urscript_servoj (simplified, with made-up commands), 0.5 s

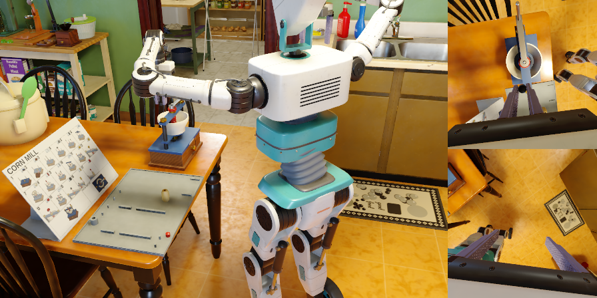R joints -9 128 33 100 -49 100 -152, 364 -355 1215, 0 0 -100, 0 -100 0, 128. L joints 98 50 -84 83 94 -103 -13, 515 322 1055, 0 0 -100, -72 -69 0, 21. Torso joints 390. Base. Camera -1022 916 1732, 76 -43 -49, -51 -86 -3
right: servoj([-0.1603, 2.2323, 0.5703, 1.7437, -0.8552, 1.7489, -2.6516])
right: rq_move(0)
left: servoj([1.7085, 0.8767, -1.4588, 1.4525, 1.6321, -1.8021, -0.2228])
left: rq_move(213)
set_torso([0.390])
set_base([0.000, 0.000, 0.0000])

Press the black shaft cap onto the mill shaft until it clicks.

left: servoj([1.7410, 0.6672, -1.4344, 1.2840, 1.6273, -1.8370, -0.1862])
left: rq_move(254)
